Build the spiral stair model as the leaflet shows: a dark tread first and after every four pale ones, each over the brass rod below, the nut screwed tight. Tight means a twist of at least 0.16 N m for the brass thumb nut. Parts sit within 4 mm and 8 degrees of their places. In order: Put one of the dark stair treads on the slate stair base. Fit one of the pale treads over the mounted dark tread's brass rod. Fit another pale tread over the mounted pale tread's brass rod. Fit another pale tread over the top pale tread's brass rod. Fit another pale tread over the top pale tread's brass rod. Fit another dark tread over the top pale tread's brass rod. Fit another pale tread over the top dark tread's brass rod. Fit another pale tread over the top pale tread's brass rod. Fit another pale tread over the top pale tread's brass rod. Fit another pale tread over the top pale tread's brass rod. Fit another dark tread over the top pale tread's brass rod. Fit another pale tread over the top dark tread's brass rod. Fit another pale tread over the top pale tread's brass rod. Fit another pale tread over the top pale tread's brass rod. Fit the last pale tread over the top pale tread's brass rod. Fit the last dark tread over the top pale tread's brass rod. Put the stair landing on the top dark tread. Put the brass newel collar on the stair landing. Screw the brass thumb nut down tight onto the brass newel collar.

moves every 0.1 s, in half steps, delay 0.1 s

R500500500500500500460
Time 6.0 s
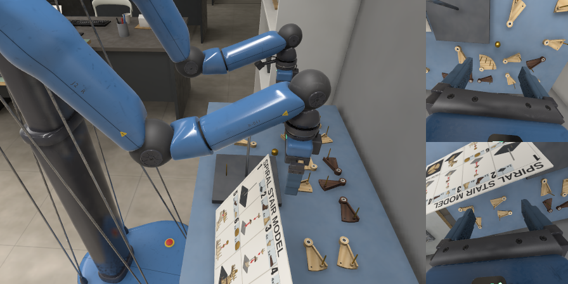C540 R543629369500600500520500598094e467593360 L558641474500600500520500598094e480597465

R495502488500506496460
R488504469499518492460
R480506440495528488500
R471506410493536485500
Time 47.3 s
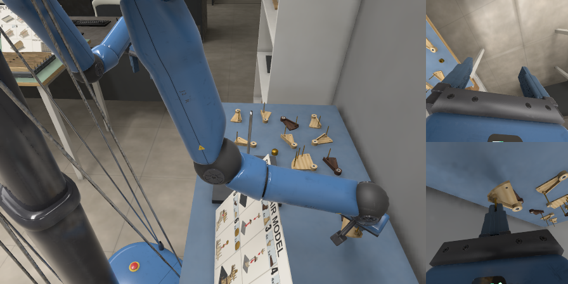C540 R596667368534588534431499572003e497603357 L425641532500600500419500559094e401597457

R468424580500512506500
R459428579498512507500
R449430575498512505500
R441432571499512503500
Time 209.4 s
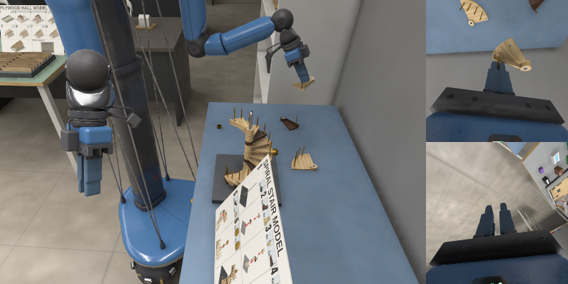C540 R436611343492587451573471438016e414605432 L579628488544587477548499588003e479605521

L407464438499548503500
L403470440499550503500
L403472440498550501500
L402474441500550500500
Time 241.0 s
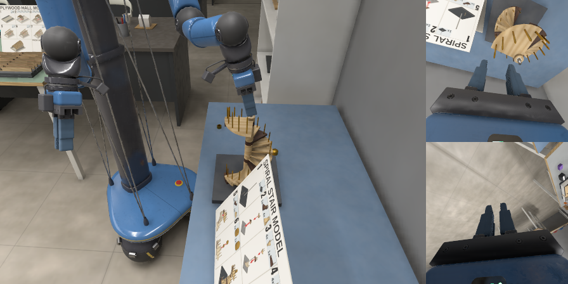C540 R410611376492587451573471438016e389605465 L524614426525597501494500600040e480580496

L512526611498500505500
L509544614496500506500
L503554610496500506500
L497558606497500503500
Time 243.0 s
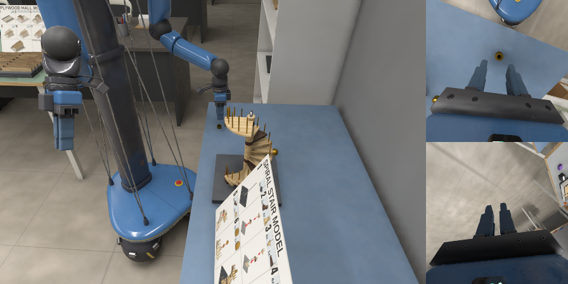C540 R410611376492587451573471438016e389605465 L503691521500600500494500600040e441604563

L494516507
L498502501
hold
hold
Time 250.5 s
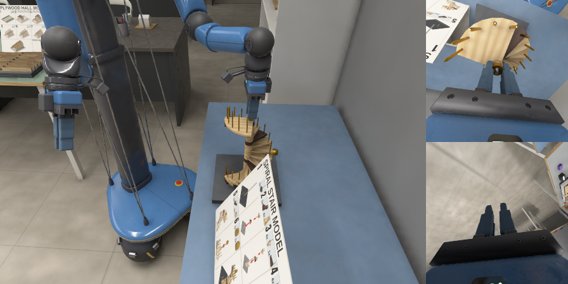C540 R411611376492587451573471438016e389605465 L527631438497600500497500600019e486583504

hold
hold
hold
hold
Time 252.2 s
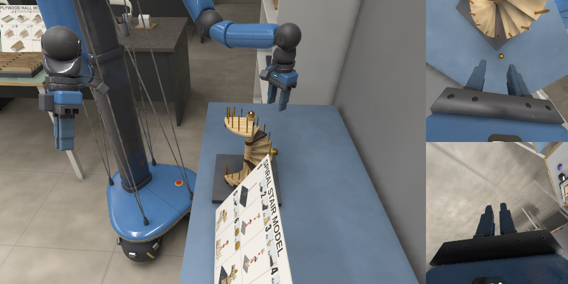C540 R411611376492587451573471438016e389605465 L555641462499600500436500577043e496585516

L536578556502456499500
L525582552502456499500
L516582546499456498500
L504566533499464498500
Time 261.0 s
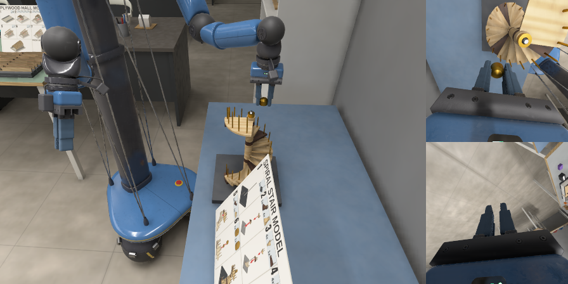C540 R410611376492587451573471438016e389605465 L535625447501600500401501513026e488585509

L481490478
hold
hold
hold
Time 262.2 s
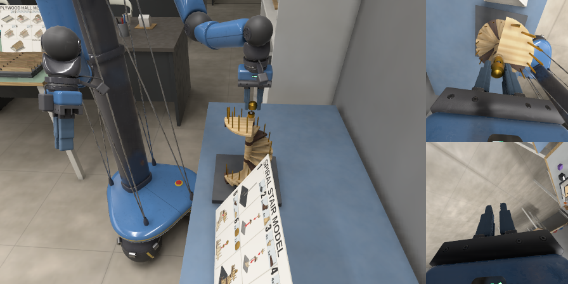C540 R410611376492587451573471438016e389605465 L527625438501600500401501510026e486584504

L497508499498500501500
L500510500
L500508500
L500506500
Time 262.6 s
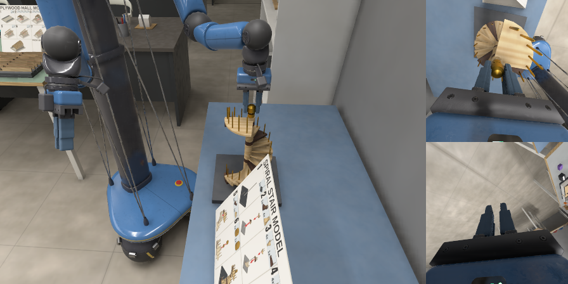C540 R411611376492587451573471438016e389605465 L527627437501600499401501510026e485584504

hold
hold
L498500501500546500500
L498502501502592499500
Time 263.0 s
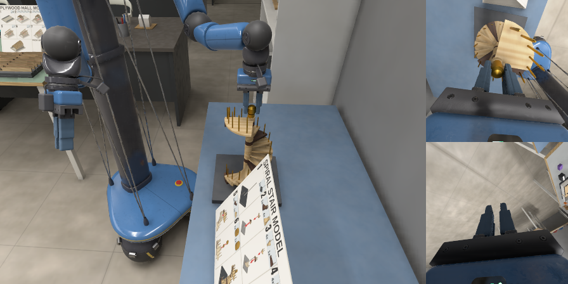C540 R411611376492587451573471438016e389605465 L527627437501600499403501525026e485584504

L498502501502606499500
L498502501502608499500
L498502501500608500500
L498502501500608500500
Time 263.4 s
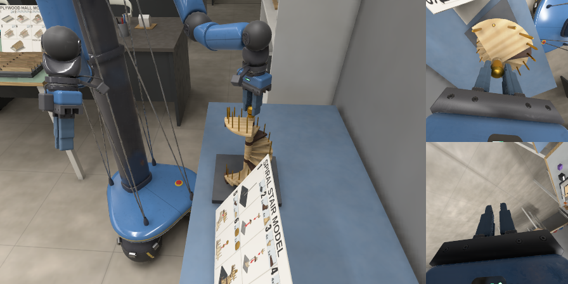C540 R411611376492587451573471438016e389605465 L527627437501600499452501588026e485584504

L498502501502608499500
L500502500502608499500
L500502500502610499500
L500502500502610499500
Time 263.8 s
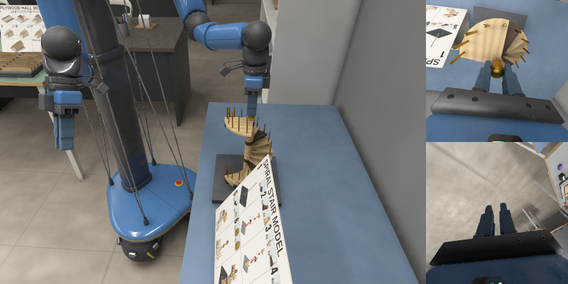C540 R411611376492587451573471438016e389605465 L527627437501600499533500594026e485584504

L500502500502608499500
L500502500502608499500
L499502498502608499500
L499502498502608499500
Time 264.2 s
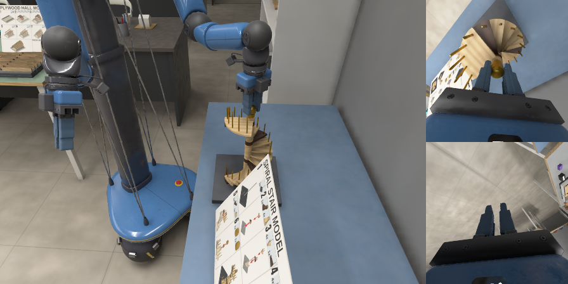C540 R411610376492587451573471438016e389605465 L527627438500600500592500539026e485584504

L497502499499608498500
L497502499499608498500
L497502499502608499500
L497502499502608499500
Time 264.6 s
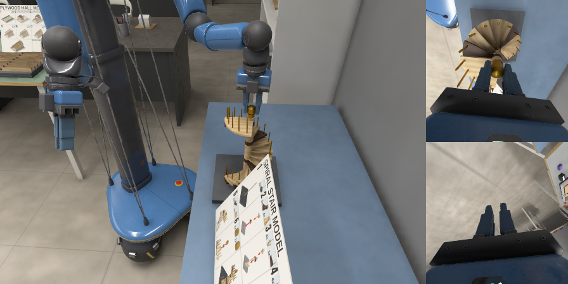C540 R411611376492587451573471438016e389605465 L527627438500600499591500458026e485584505

L497502499501608497500
L497502499500608500500
L497502499500608500500
L497502499500608500500
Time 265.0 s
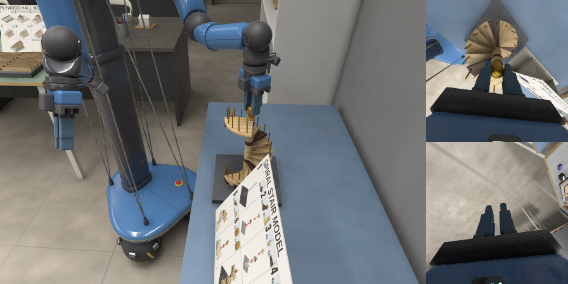C540 R411611376492587451573471438016e389605465 L527627437501600499531499405026e485584504

L496502500500608500500
L496502500502608499500
L496502500502608499500
L496502500500602500500
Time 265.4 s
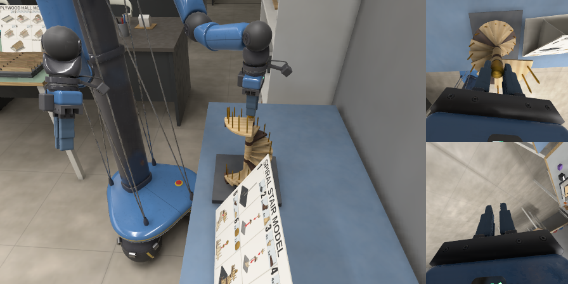C540 R411611376492587451573471438016e389605465 L527628437501600499442500418026e485584504

L496502502500562500500
L496500502500522500500
hold
hold
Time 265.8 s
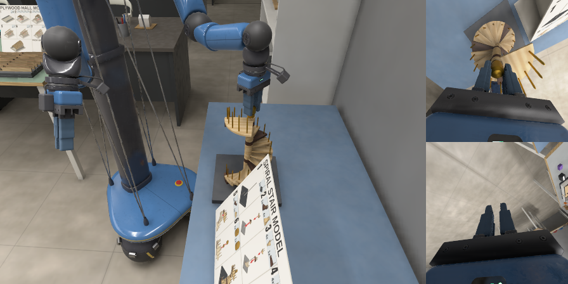C540 R411611376492587451573472438016e389605465 L527628437501600499428500431026e485584505

L498498501500500500500
hold
hold
hold
L498498501500500500500
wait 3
L498498501500500500510
hold
hold
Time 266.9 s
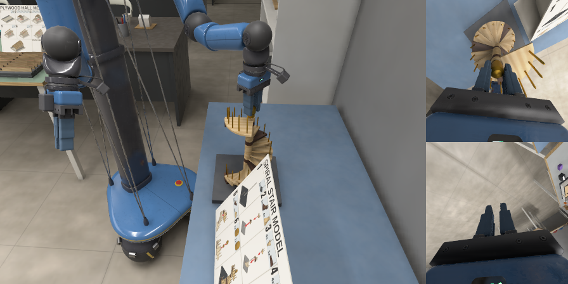C540 R411611376492587451573471438016e389605465 L527627437500600499427500431035e485584505

hold
hold
L501502502500470500500
L500502500500426500500
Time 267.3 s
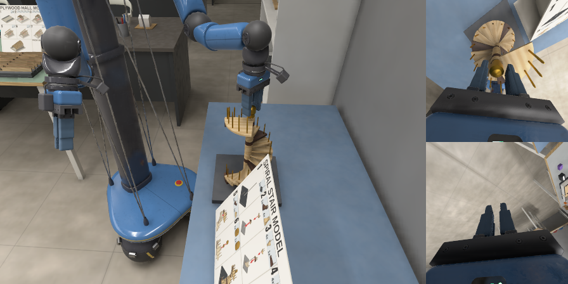C540 R410611376492587451573471438016e389605465 L527628437501600499434500425036e485584505

L498502501500402500500
L498500501500394500500
L498498501500392500500
L500498500498392501500
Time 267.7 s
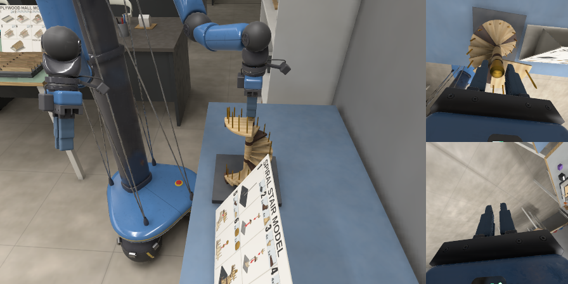C540 R411611376492587451573471438016e389605465 L527628438501600500507500400036e485584505

L500500500498392501500
L500500500500392500500
L500498500500392500500
L500498500498392501500
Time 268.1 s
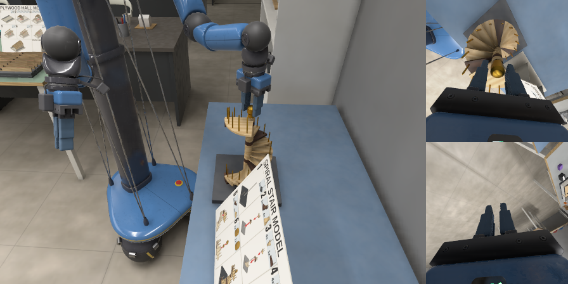C540 R411611376492587451573471438016e389605465 L527628437501600500579499438036e485584505

L500500500498392501500
L501500502501392502500
L501498502501390502500
L500498500498390501500
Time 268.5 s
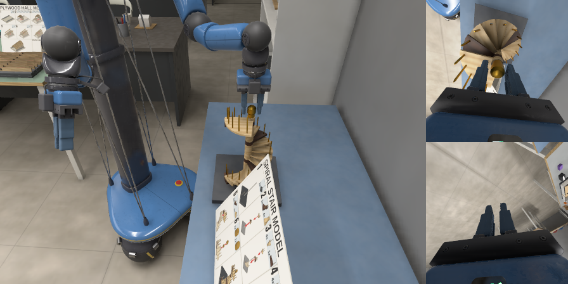C540 R411611376492587451573471438016e389605465 L527628438500600500598500517036e485584504

L498500501498392501500
L498500501500392500500
L500500500500392500500
L500500500498392501500
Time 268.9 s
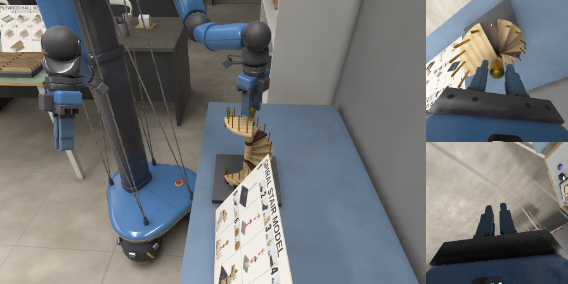C540 R411611376492587451573471438016e389605465 L527628437501600500553500585036e485584504

L500498500498392501500
L500498500500392500500
L500498500500392500500
L500500500498392501500
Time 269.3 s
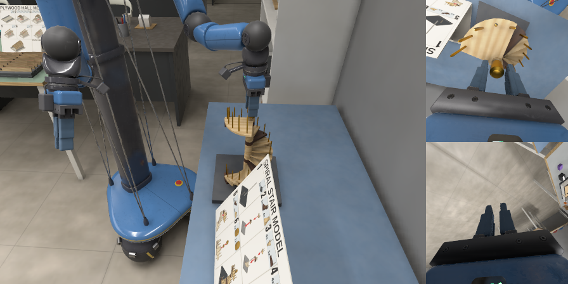C540 R411611376492587451573471438016e389605465 L527627437501600500463501593036e485584504

L500500500498392501500
L499500503500392500500
L498498501500392500500
L500498500498392501500
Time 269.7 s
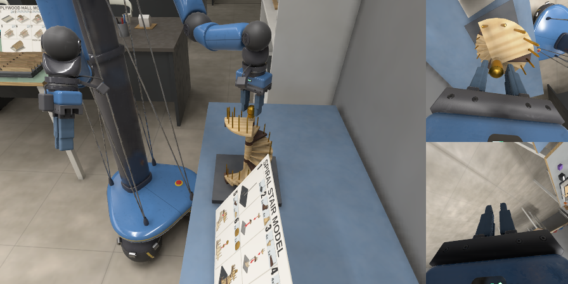C540 R411611376492587451573471438016e389605465 L527627438501600500411501545036e485584504

L500500500498392501500
L500500500500390500500
L500500500500416500500
L500498500500462500500
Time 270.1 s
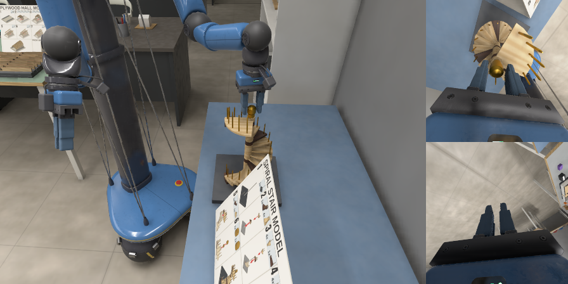C540 R411611376492587451573471438016e389605465 L527627437501600500405500468036e485584504

hold
hold
L498500501500500500500
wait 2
L500500500500500500464
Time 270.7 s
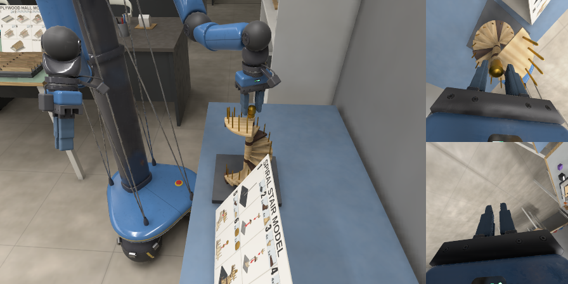C540 R411611376492587451573471438016e389605465 L527627437501600500406500467036e485584504

hold
hold
hold
hold
hold
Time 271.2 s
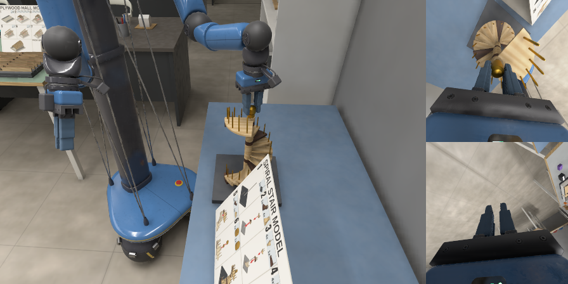C540 R411611376492587451573471438016e389605465 L527627438501600500406501467026e485584504

L498498501500526500500
L498500501500570500500
L498500501500598500500
L498500501500608500500
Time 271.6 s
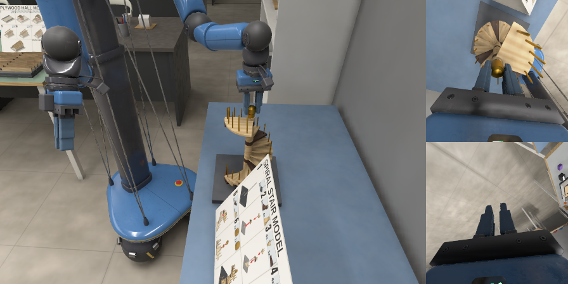C540 R411611376492587451573471438016e389605465 L527628438501600499401501511026e485584505

L497500499500610500500
L497500499502610499500
L497500499502608499500
L497500499500608500500
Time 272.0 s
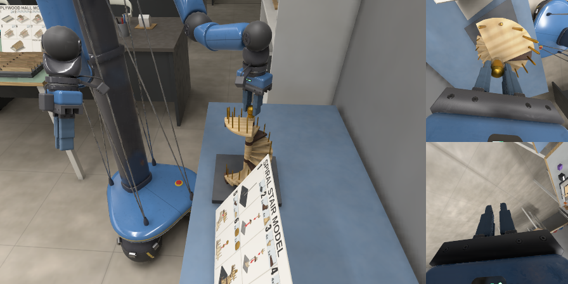C540 R411611376492587451573471438016e389605465 L527628438501600500442501581026e485584504

L496500502500610500500
L496500502500610500500
L496500502502608499500
L496500502502610499500
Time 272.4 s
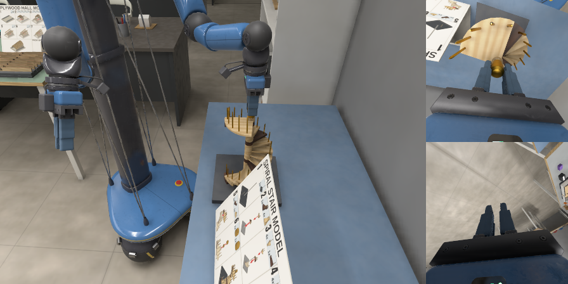C540 R411611376492587451573472438016e389605465 L527628437501600499521500598026e485584505

L496500502502610499500
L496500502502608499500
L496500502502608499500
L496500502502610499500
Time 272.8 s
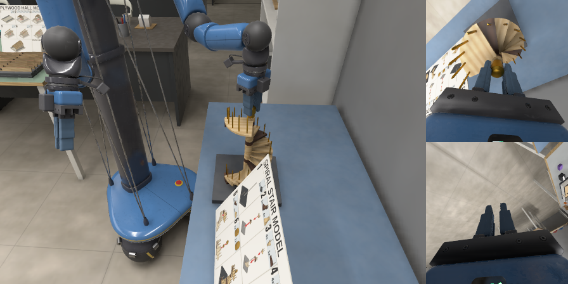C540 R411611376492587451573472438016e389605465 L527628437501600499587500550026e485584505

L496500502502610499500
L496500502502610499500
L496500502502608499500
L498500501502608499500
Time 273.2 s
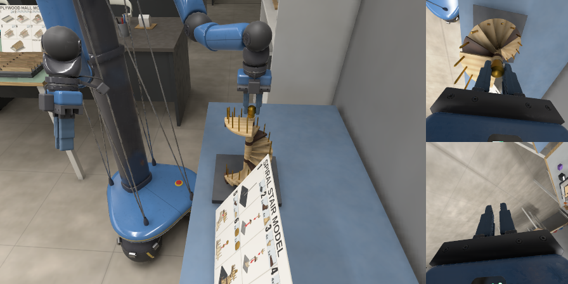C540 R411611376492587451573472438016e389605465 L527628437500600499595500469026e485584505

L498500501501610497500
L498500501501610497500
L498500501500608500500
L498500501500608500500
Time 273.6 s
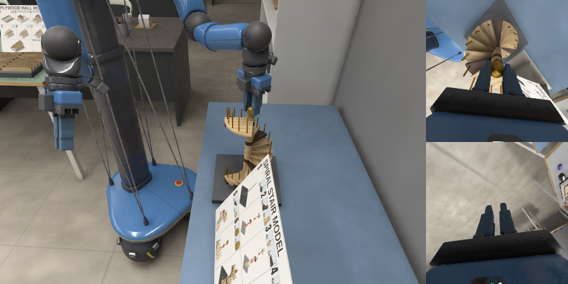C540 R411611376492587451573471438016e389605465 L527628437500600500541499409026e485584504

L498500501500608500500
L498500501500608500500
L498500501502610499500
L498500501502610499500
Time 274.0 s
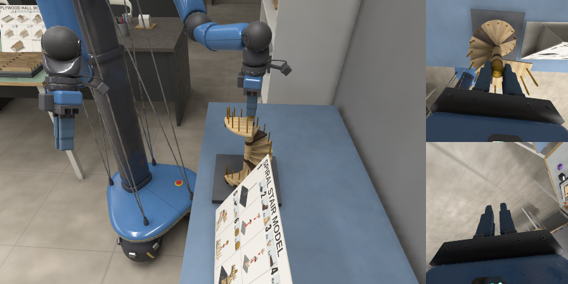C540 R411611376492587451573471438016e389605465 L527628437500600500459500409026e485584504

L498500501500584500500
L498500501500538500500
hold
hold
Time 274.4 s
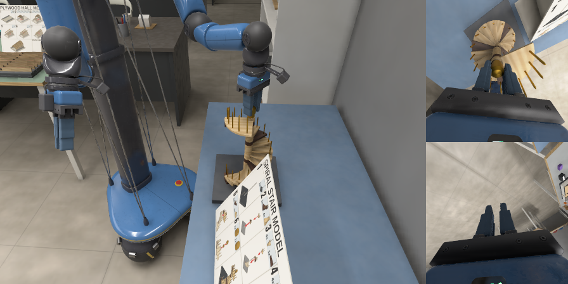C540 R411611376492587451573471438016e389605465 L527628438500600500428500431026e485584505

L498500501500500500510
hold
hold
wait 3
L500498500500492500500
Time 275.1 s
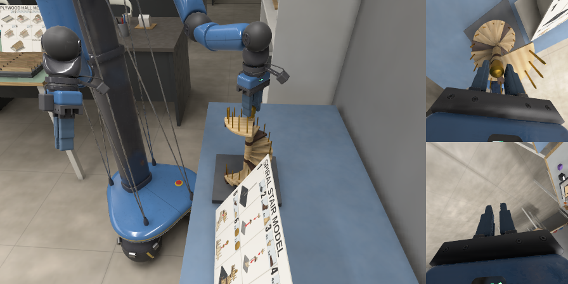C540 R411611376492587451573471438016e389605465 L527628438500600500428500431036e485584505

L500498500500452500500
L500498500500412500500
L500500500500396500500
L500500500500392500500
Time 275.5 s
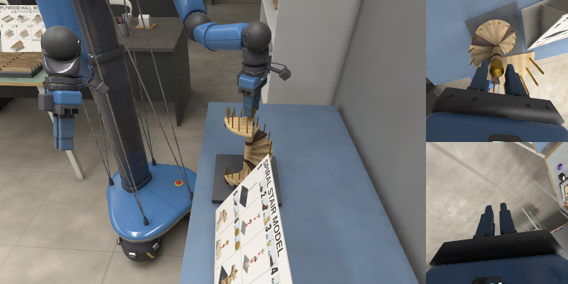C540 R411611376492587451573471438016e389605465 L527628438500600500466500406036e485584505

L500498500500392500500
L500498500500392500500
L500500500500392500500
L500500500498392501500
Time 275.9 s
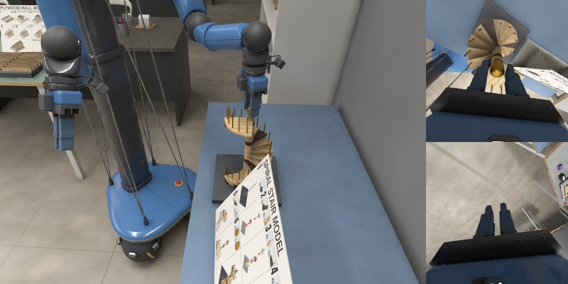C540 R411611376492587451573471438016e389605465 L527628437500600500547500412036e485584504

L500500500497390499500
L501500502500390500500
L498498501500392500500
L500498500500392500500
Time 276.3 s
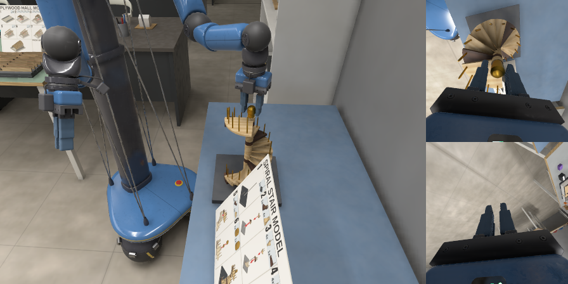C540 R411611376492587451573471438016e389605465 L527628438501600500597499476036e485584505

L500500500498392501500
L500500500498392501500
L501500502498392501500
L500498500500392500500
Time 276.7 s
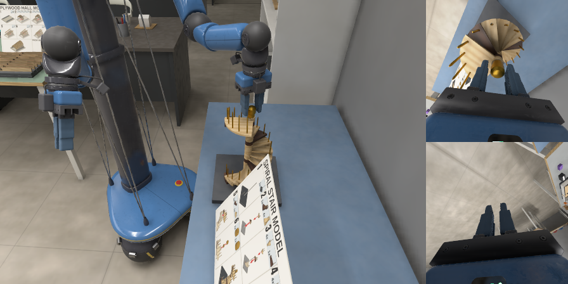C540 R411611376492587451573471438016e389605465 L527628437501600499583500556036e485584505

L498500501501392502500
L498500501498392501500
L500500500498392501500
L500498500498392501500
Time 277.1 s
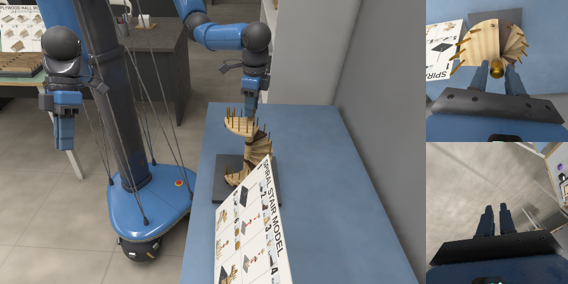C540 R411611376492587451573471438016e389605465 L527628438501600500515500599036e485584505

L500498500500392500500
L501500502500392500500
L500500500498392501500
L500500500498392501500
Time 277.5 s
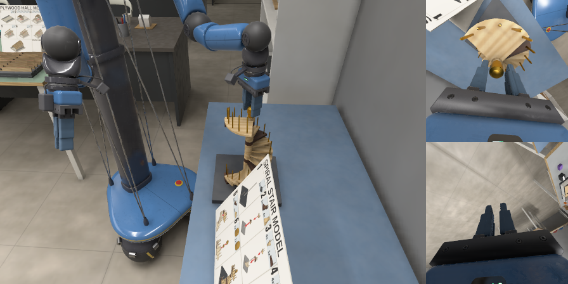C540 R411611376492587451573471438016e389605465 L527628438501600500437501577036e485584505

L500500500500390500500
L500500500500390500500
L498498501498392501500
L498498501498400501500
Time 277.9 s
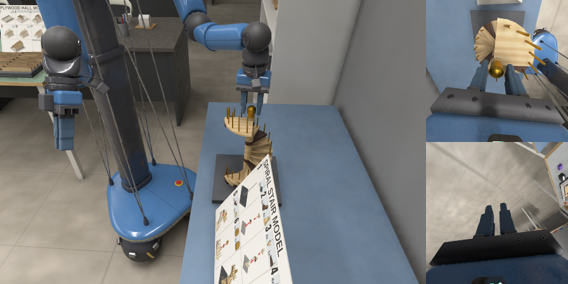C540 R411611376492587451573471438016e389605465 L527628437501600500400501504036e485584505

L501500502500438500500
hold
hold
L500500500500500500500
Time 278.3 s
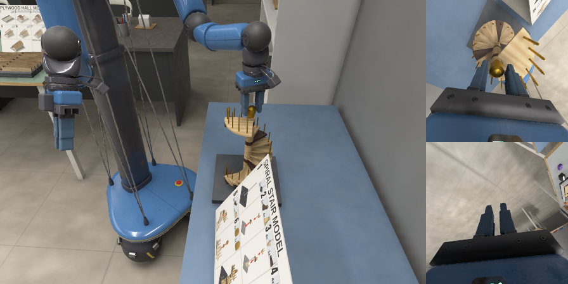C540 R411611376492587451573471438016e389605465 L527628438501600500406500467036e485584505

hold
L500498500500500500464
hold
hold
L498500501
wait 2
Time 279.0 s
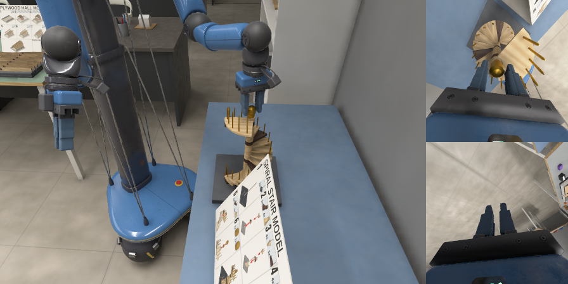C540 R411611376492587451573471438016e389605465 L527628438501600500406500467036e485584505

hold
hold
hold
hold
L497500499500508500500
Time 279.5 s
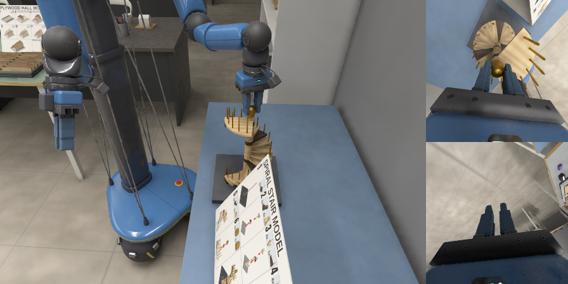C540 R411611376492587451573471438016e389605465 L527628438501600500406501467026e485584505

L497500499500548500500
L497500499500588500500
L497500499500604500500
L497500499502608499500
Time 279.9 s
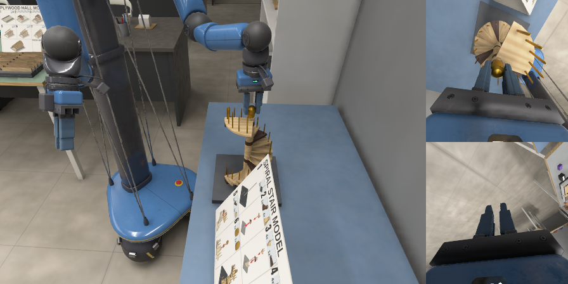C540 R411611376492587451573471438016e389605465 L527628438501600499401501511026e485584505

L497500499502610499500
L497500499500612500500
L497500499500612500500
L496500500500610500500
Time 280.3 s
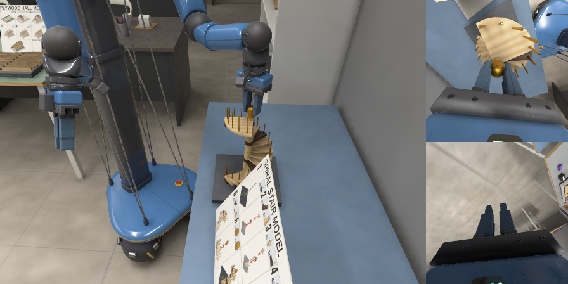C540 R411611376492587451573471438016e389605465 L527628438501600499442501581026e485584505

L496500500500610500500
L496500500502610499500
L496500500502610499500
L496500502502610499500
